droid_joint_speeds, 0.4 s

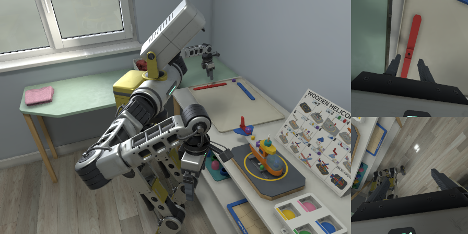R joints 136 82 -107 110 106 -114 30, 330 -399 339, 0 0 -100, 0 -100 0, 110. L joints 113 120 -111 61 84 -75 -22, 97 760 87, 14 10 -99, 59 -81 0, 46. Torso joints 393. Base. Camera 476 -904 917, -30 77 -57, 94 34 -4

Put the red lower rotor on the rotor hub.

[0.00, 0.00, 0.00, 0.00, 0.00, 0.00, 0.00, 0.00, 0.18, 0.01, -0.21, -0.08, -0.03, 0.10, -0.07, 0.60, 0.001, 0.000, 0.000, 0.000]
